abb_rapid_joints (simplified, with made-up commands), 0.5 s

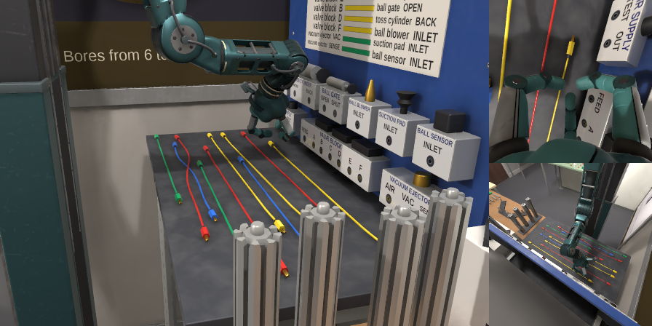R joints -13 9 78 33 -101 10, 430 196 56, 33 47 -82, 94 -17 29, 21, tips 0 -19 136, 16 9 136, -16 9 137. Torso joints 812. Base. Camera 108 -891 375, 20 92 -34, 98 -21 1
MoveAbsJ [-12.6,9.0,78.0,32.8,-101.4,9.6], v10, fine, tool0;
g_MoveTo 21.1;
Set_thumb [0.0,-18.7,136.3];
Set_index [16.3,9.4,136.4];
Set_middle [-16.4,9.5,136.6];
Set_torso [811.7];
Set_base [0.0,0.0,0.0];

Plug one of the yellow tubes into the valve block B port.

MoveAbsJ [-12.3,9.0,77.9,32.7,-101.5,9.3], v50, fine, tool0;
g_MoveTo 21.7;
Set_thumb [0.0,-19.4,136.1];
Set_index [16.4,9.9,136.5];
Set_middle [-16.8,9.5,136.7];
Set_base [7.9,0.2,3.0];
